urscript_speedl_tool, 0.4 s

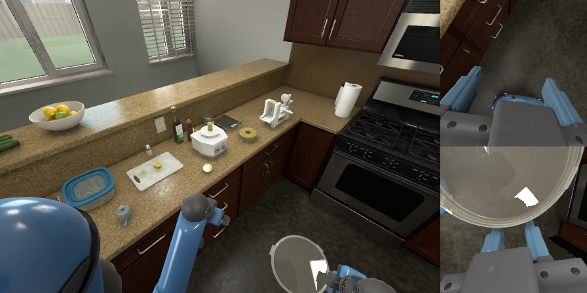R 335 659 183, 14 91 38, 48 -40 78, 33. L -22 632 387, 19 88 43, 91 0 -41, 94. Base. Head 25 38. Camera 1767, 0 62 79, 100 0 0

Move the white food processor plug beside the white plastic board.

speedl(in_tool([0.000, 0.000, 0.000, 0.00, 0.00, 0.00]), a=5) # right
rq_move(251) # right
speedl(in_tool([0.000, 0.000, 0.000, 0.00, 0.00, 0.00]), a=5) # left
rq_move(0) # left
set_base([0.195, -0.060, 0.180])
set_head([0.00, 0.00])
